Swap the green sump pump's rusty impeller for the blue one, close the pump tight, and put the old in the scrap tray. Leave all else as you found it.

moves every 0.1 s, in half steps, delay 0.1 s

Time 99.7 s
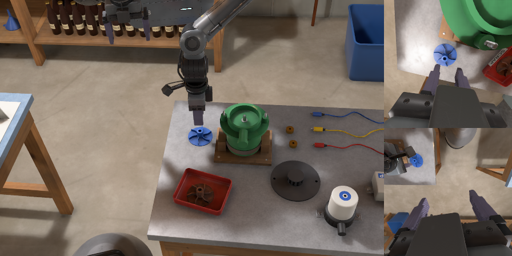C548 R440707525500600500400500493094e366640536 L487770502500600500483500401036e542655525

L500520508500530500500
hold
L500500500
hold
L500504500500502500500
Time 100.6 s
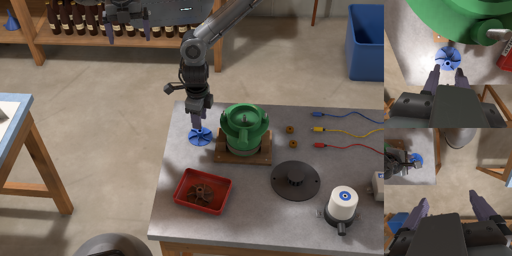C548 R440707525500600500400500493094e366640536 L487779503500600500463500407036e542662521

L500542500500510500500
L500536500e503534486
L500528500e509536487
L500520500500500500464e510528491
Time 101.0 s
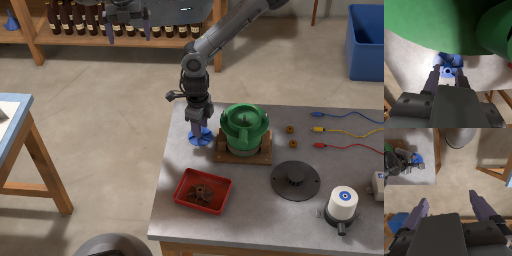C548 R440707525500600500400500493094e366640536 L487787503500600500457500410036e541669517

hold
L500502500
hold
hold
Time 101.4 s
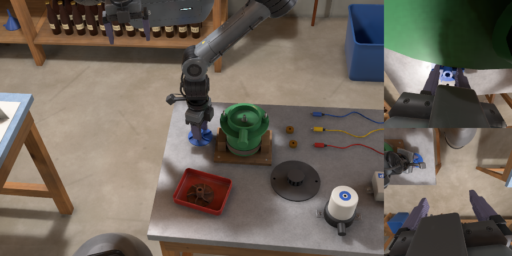C548 R440707525500600500400500493094e366640536 L487789503500600500457500410026e542671517

hold
hold
hold
L500482500
L500462500
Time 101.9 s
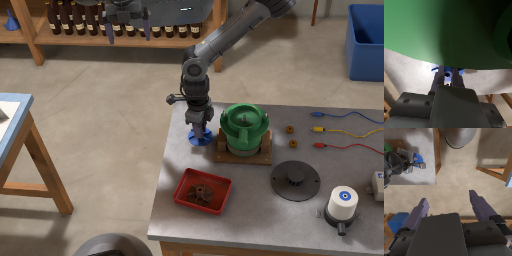C548 R440707525500600500400500493094e366640536 L487789503500600500457501410018e542670517

L500438500
L500418500
L500398498500504500500
L504386498500508500500
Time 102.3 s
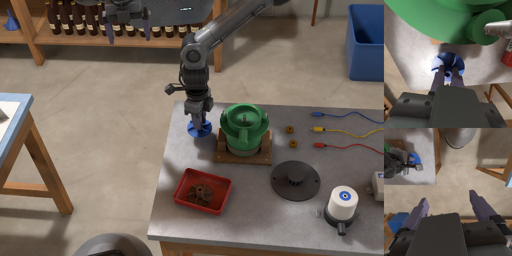C548 R440707525500600500400500493094e366640536 L487773503500600500457500410018e546659523

L514382495500510500500e525428555
L529386490502512500500e529434558
L555404479502514500500
L578430470500514500500
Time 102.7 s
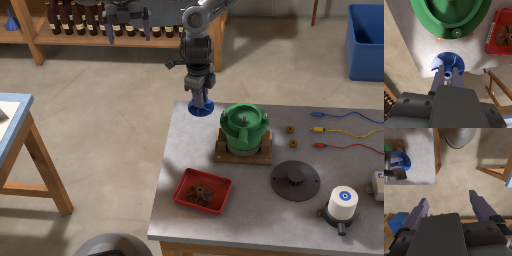C548 R440707525500600500400500493094e366640536 L492748501500600500449500414018e554645536

L598462464500512500500
L606490462500510500500
L596516465500508500500e551528511
L577532472500506498500e540536498
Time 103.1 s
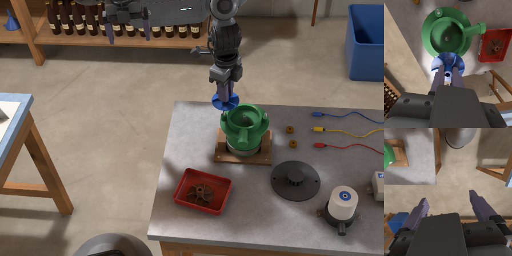C548 R440707525500600500400500493094e366640536 L513741493499600500441500419018e567647542

L543542484500504498500e522528491
L516542493
L502526500
hold
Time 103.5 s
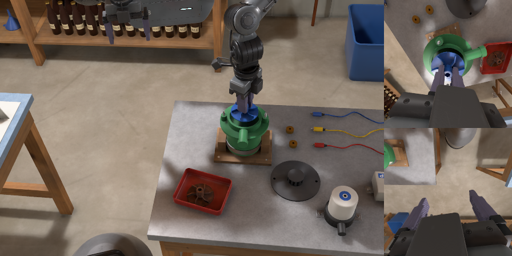C548 R440707525500600500400500493094e366640536 L522750490500600501440500420018e570652540

hold
hold
hold
L500504498500510500500
L502508498500520500500
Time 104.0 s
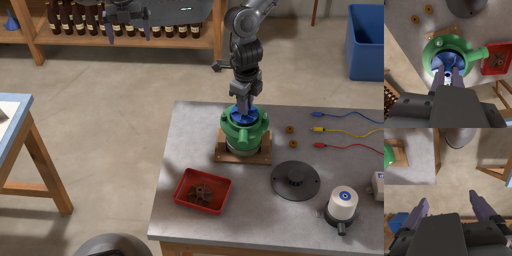C548 R440707525500600500400500493094e366640536 L522750490500600500439500421018e570652540

L502512500500514500500
L500516500
L500516500
L500516500e508516494
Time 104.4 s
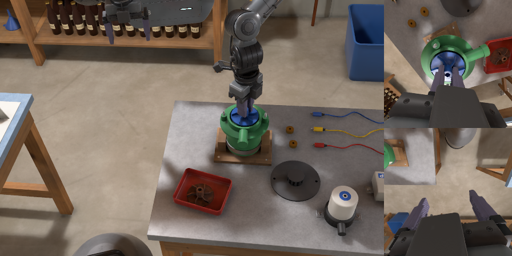C548 R440707525500600500400500493094e366640536 L522753490500600500432500426018e569653539

L500518500e512524491
L500520500e510524491
L500520500
L500520500
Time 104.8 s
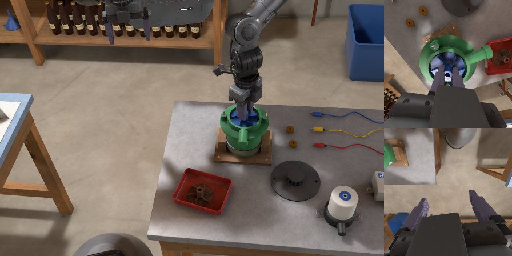C548 R440707525500600500400500493094e366640536 L522756490500600500432500426018e571657537

L500514500
hold
hold
L502506500
L500500500
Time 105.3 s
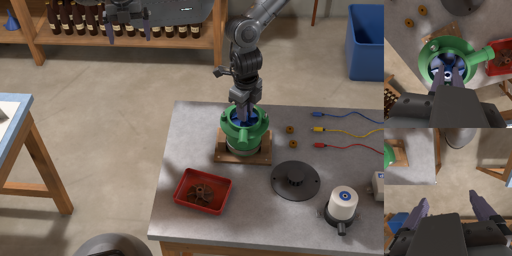C548 R440707524500600500400500493094e366640536 L522757490500600500432500426018e571657537

L500498500
hold
hold
L500498500500500500518
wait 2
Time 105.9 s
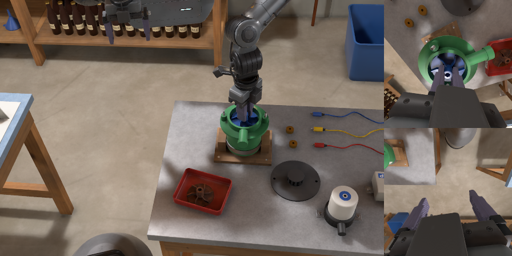C548 R440707525500600500400500493094e366640536 L522757490500600500432500426018e571657537

hold
hold
hold
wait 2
L500484500
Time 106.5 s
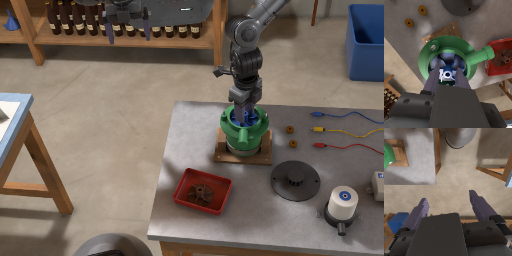C548 R440707525500600500400500493094e366640536 L522756490500600500432500426036e571657538

L502466500
L508454494500492500500
L517454483500478500500
L542470460500450500500
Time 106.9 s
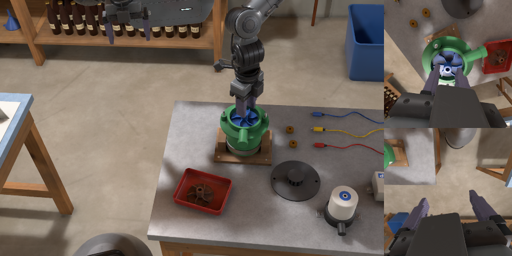C548 R440707525500600500400500493094e366640536 L524747488500600500439500421036e572654540

L565492438500422500528
L576510430500406500500
L578520427500400500500e499530476
L578530427500398500500
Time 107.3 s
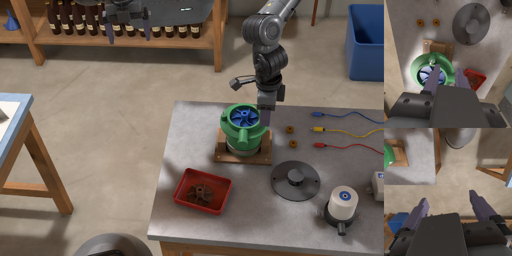C548 R440707525500600500400500493094e366640536 L539748473499600501502501400044e572659537

L576542430500400498500
L568560436500400498500
L557572445498398498500
L540578462498398498500
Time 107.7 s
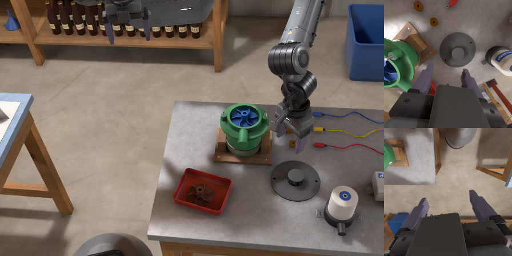C548 R440707525500600500400500493094e366640536 L554760459499600501572501431064e570672529

L523576477500404498500
L511564489500424498500
L504546496498446500500
L502524498498472500500
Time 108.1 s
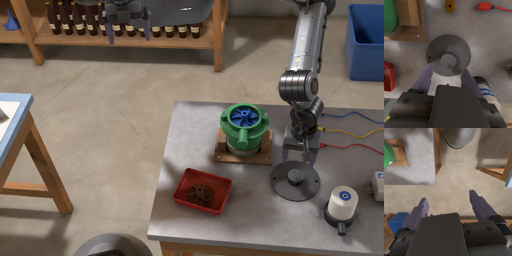C548 R440707525500600500400500493094e366640536 L558774456500600501599500483064e570683525

hold
hold
L498500500500500500500
hold
L500502500
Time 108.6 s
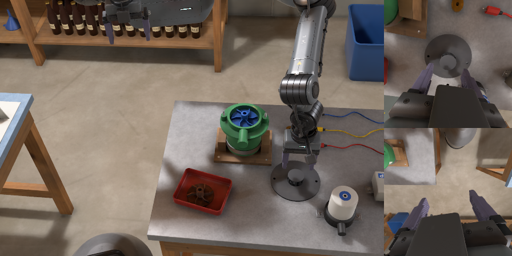C548 R440707525500600500400500493094e366640536 L558775456500600500599500487064e570684525

L500518500
L500536500
L500546500
L500548498
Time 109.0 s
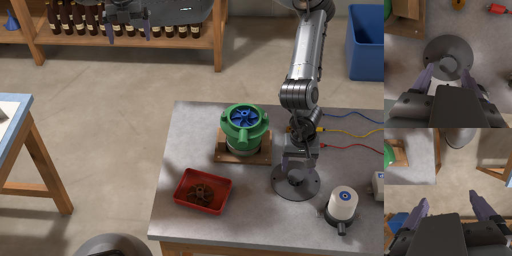C548 R440707525500600500400500493094e366640536 L557782456500600501599500487064e570688524

L500542498
L500536500
L500528500
L500518500500500500460
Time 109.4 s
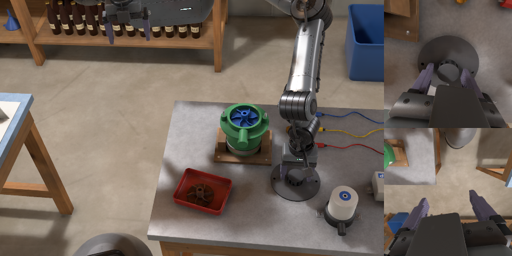C548 R440707525500600500400500493094e366640536 L557790456500600500599500487064e569692523

L500510500500500500460
L500504500500500500460
hold
hold
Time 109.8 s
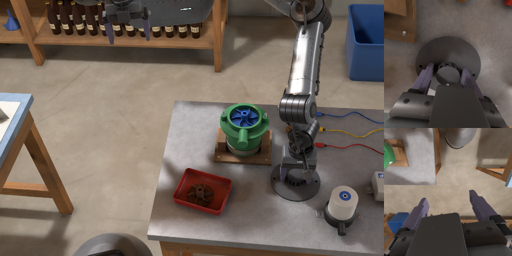C548 R440707525500600500400500493094e366640536 L558791456500600501599500487053e568693523

L500498500500500500460
L500500500500500500490
L500500500500500500490
L500498500500500500490
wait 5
L500484498
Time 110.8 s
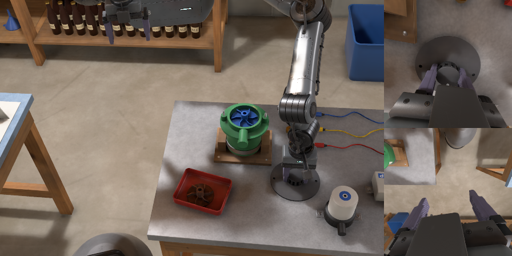C548 R440707525500600500400500493094e366640536 L557791456500600501599500487047e568693523

L500464498
L502442500e504458508
L502426502e507452512
L500406500e505448514
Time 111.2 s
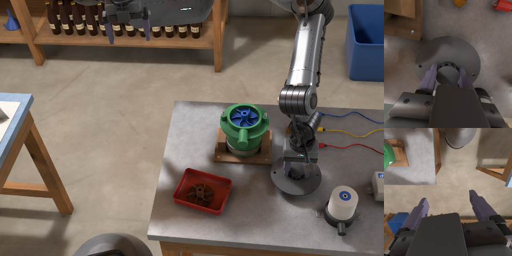C548 R440707525500600500400500493094e366640536 L558779455500600500599500487047e570685525

L496394502
L487390513
L473396526e503432526
L454410543500500500500e504422536
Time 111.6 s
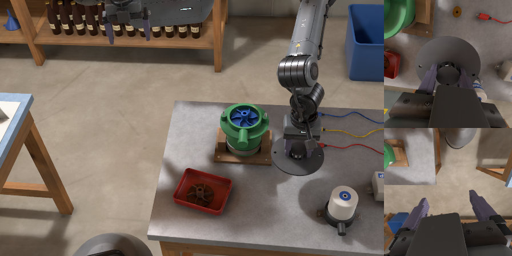C548 R440707525500600500400500493094e366640536 L554756458500600500599500487047e571672529

L439430558e510434539
L428456570e510446537
L420474575e510460533
L418488579e511478525
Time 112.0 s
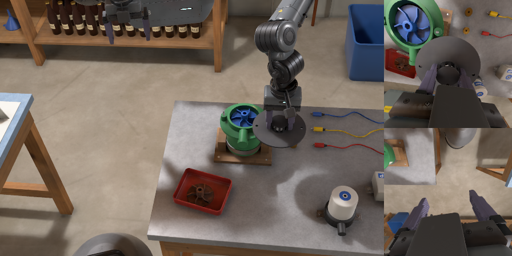C548 R440707525500600500400500493094e366640536 L539744473500600500599500487047e573659538

L420494577e509488516
L428502568
L439510556
L464522534
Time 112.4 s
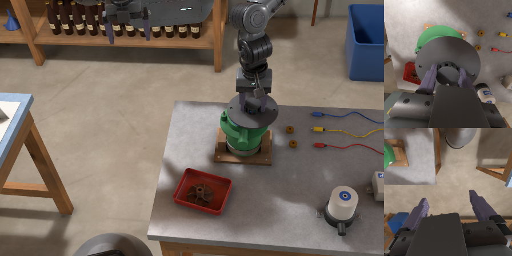C548 R440707525500600500400500493094e366640536 L524745488500600500599500487047e574658540

L485530513
L494520502
L498506500
hold
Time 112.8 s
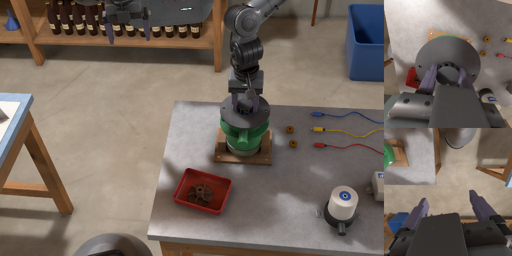C548 R440707525500600500400500493094e366640536 L522749490500600500599500487047e574660538

hold
L500504498
L500510498
L500514500
L500514500
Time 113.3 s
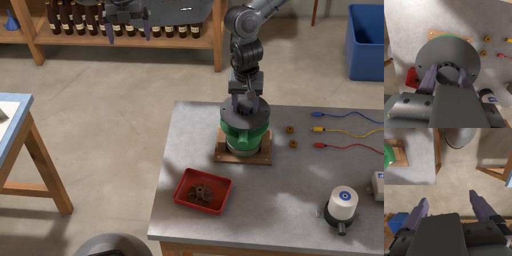C548 R440707525500600500400500493094e366640536 L522750490500600500599500487047e574661538

hold
hold
hold
L500506500
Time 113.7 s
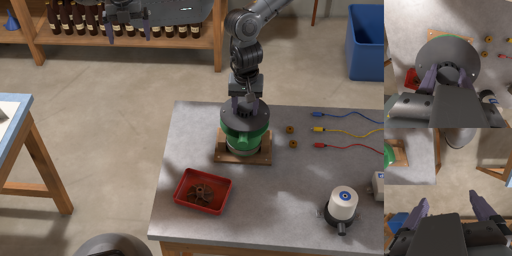C548 R440707525500600500400500493094e366640536 L522752490500600500599500487047e575661537

L500512500
L500514500
L500512500500500500516
hold
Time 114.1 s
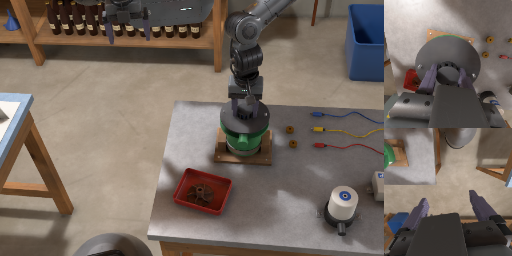C548 R440707525500600500400500493094e366640536 L522754490500600500599500487047e575663537

hold
hold
hold
hold
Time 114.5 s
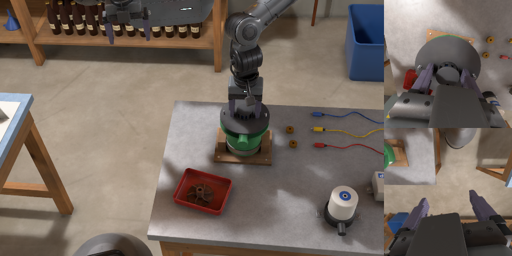C548 R440707525500600500400500493094e366640536 L522755490500600500599500487063e575663537

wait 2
L500482500
L504462500500498500500
L516450499500484500500e509476524
L536450500500466500500e512466535
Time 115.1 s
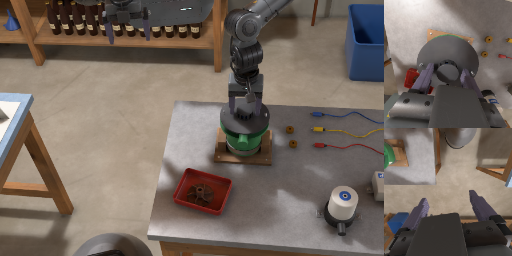C548 R440707525500600500400500493094e366640536 L522749490500600500599500489063e575660539

L572470498500434500500e529480544
L604496498500404500476e549510545
L614520500500392500500e556534539
L610540498500388500500e552544531
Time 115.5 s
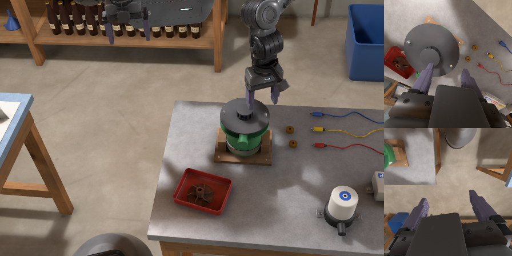C548 R440707525500600500400500493094e366640536 L540745490500600500589500546063e585661549

L592568499500388500500e541552520
L572590500500388498500
L544598500500388498500
L522592499500392500500
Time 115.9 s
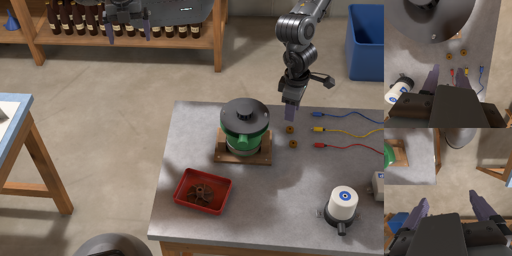C548 R440707525500600500400500493094e366640536 L559761489500600500522500597039e593673551

L510576499500412500500e505538488
L502554500500436500500e499524488
L498526498500464500500
L500508500
